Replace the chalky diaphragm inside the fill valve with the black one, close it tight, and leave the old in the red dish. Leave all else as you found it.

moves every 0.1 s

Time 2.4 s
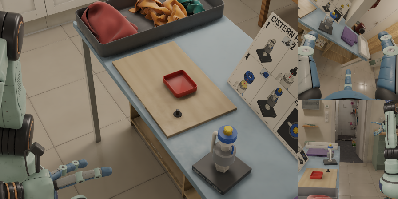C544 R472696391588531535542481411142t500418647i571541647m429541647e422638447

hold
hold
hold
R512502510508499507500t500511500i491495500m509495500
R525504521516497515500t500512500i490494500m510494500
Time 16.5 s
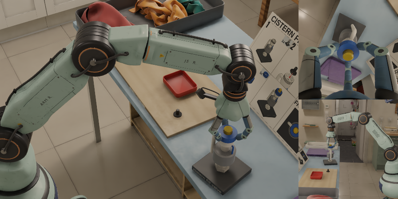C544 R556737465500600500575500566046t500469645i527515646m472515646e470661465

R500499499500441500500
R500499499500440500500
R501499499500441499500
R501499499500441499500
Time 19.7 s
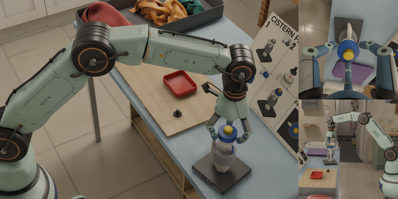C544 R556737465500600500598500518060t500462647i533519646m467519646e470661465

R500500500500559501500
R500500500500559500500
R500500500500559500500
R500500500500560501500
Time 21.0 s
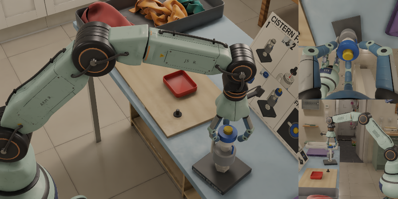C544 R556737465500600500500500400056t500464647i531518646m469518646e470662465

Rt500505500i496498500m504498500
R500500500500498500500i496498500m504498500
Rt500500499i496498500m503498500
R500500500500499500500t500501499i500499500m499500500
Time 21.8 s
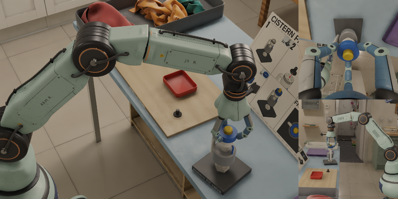C544 R556737465500600500529500404046t500468646i526517646m473516646e470662465

R500499500500443499500
R500499499500441500500i468479480
R500499499500441500500
R500499500500442499500
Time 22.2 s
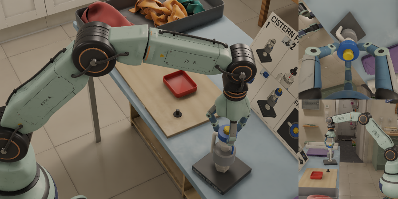C544 R556737465500600500592500462046t500468646i526517646m473515646e470662465

R500499500500440499500
R500499500500441500500
R500499500500441500500
R500499500500441499500
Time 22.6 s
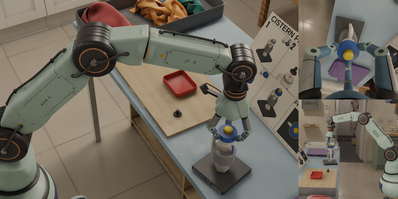C544 R556737465500600500588500548046t500469646i526517646m473516646e470662465

R500499500500441499500
R500499500500441499500
R500499500500442499500i468478480
R500499500500441500500
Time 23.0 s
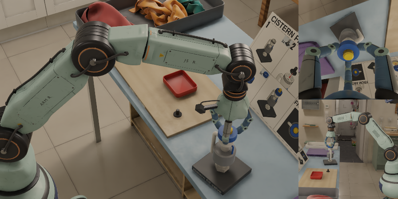C544 R556737465500600500518500598046t500469646i526517646m473516646e470661465

R500499500500441500500
R500499500500441499500
R500499500500441499500
R500499500500441500500
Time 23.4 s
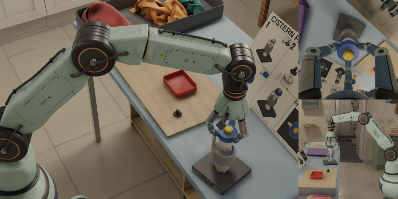C544 R556737465500600500435500576046t500469646i526517646m473516646e470661465

R500499500500441500500
R500499500500445500500
R500499500500465500500
R500499499501487500500
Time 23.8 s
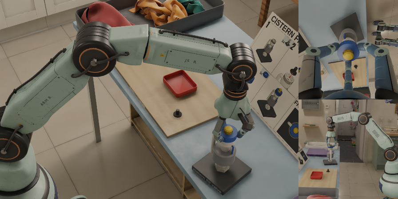C544 R556736465500600500403500523046t500469646i526517646m473516646e470662465

hold
hold
R500499500500501500500t500522492i475482487m527485487
Rt500508498i491494497m510495497
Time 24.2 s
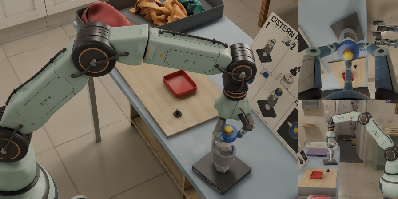C544 R556736465500600500403500523047t500468646i527516646m473516646e470662465

R500499500500501500500t500499500i501501500m499500500
R500500500500506500500t500497500i502502500m497501500
R500500500500526500500t500496500i503502500m496502500
R500500500500547500500
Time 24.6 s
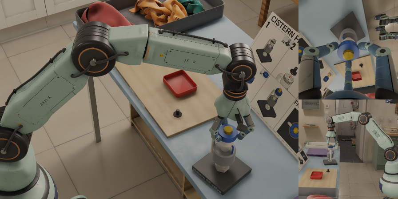C544 R556736465500600500412500548054t500465646i530518646m469518646e470661465

R500500500500557501500
R500500500500560501500t500499500i502501500
R500500500500559500500t500498500m499500500
R500500500500559500500i502500500m499500500
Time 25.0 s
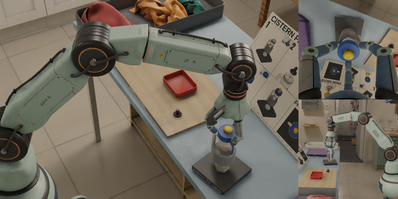C544 R556736465500600500482500598058t500463646i531519646m468519646e470661465

R500500500500559501500m499500500
R500501500501560501500
R500501500500558500500i501500500
R500500500500559500500
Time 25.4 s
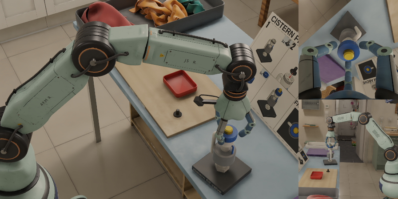C544 R556736465500600500566500575059t500462646i533519646m467519646e470661465

R500499500500559500500
R500500500500559501500
R500500500501560501500
R500500500501559500500
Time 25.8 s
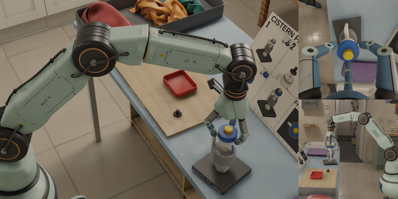C544 R556736465500600500600500495060t500462646i533519646m467519646e470662465

R500500500500560500500
R500500500500559501500
R500500500500559501500
R500500500500560500500
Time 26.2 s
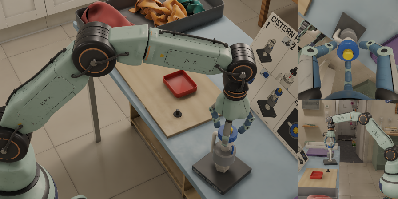C544 R556736465500600500559500420060t500462646i533519646m467519646e470662465

R500500500500559500500
R500500500500556500500
R500500500500535500500
R500500500
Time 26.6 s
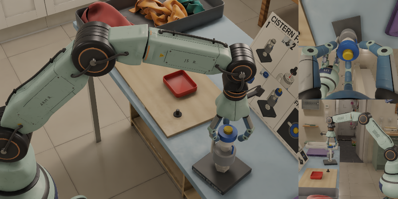C544 R556736465500600500499500400060t500462646i533519646m467519646e470661465

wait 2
R500500500500500500500
Rt500504500i496498500m504498500
R500500500500499500500
Rt500504500m504498500
